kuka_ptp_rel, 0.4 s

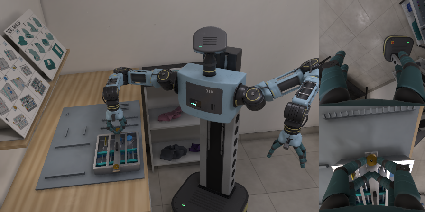R joints 54 84 -44 120 92 -100 -88, 382 -357 67, 0 0 -100, -55 84 0, 18, tips 18 -17 130, 19 17 131, -19 6 127, -19 -6 126. L joints 50 134 -48 132 117 -80 96, 252 441 110, 0 0 -100, 0 -100 0, 112, tips 19 66 131, 19 -66 131, -19 -66 131, -19 66 131. Torso joints 605. Base. Camera 1334 570 980, -71 -49 -51, -53 84 -6

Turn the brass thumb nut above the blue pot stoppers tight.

R: PTP_REL {A1 -1.62, A2 2.70, A3 0.96, A4 -1.06, A5 0.98, A6 1.55, A7 46.58}
R: GRIP(3.5)
L: PTP_REL {A1 0.10, A2 0.11, A3 -0.11, A4 0.03, A5 0.02, A6 0.03, A7 -0.11}
